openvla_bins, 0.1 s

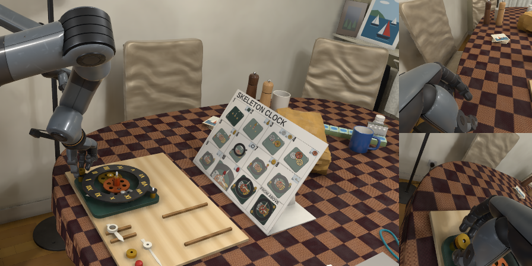R -354 107 1210, -9 89 44, 21 -42 89, 30, tips 17 23 123, 26 70 124, 6 70 124, -13 40 67. L -426 -119 1401, 35 93 13, -38 27 -88, 13, tips 16 -26 123, 25 -67 125, 6 -43 74, -13 -40 67. Base. Camera 736, 11 -89 -44

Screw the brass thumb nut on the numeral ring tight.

128 128 128 128 128 128 58 128 128 128 128 128 128 128 128 128 128 128 128 128 128 128 128 128 128 36 128 128 128 128 128 128 128 128 128 128 128 128 128 128 128
